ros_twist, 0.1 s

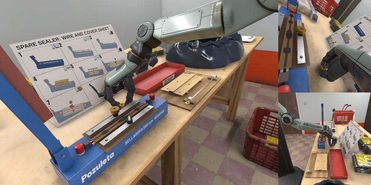R 251 641 20, 0 0 -100, -39 92 0, 16, tips 20 38 148, 30 73 150, 7 74 149, -14 52 67. Base. Camera -239 406 352, 83 28 -48, 27 -96 -9

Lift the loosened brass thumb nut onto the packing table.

twist: {linear: {x: 0.000, y: 0.000, z: 0.000}, angular: {x: 0.00, y: 0.00, z: 0.00}}
gripper: {position: 0.017}
thumb: {thumb_x: 0.000, thumb_y: -0.021, thumb_z: 0.006}
index: {index_x: 0.000, index_y: 0.010, index_z: 0.005}
middle: {middle_x: 0.000, middle_y: 0.015, middle_z: 0.005}
ring: {ring_x: 0.000, ring_y: 0.000, ring_z: 0.000}
cmd_vel: {linear: {x: 0.000, y: 0.000}, angular: {z: 0.00}}
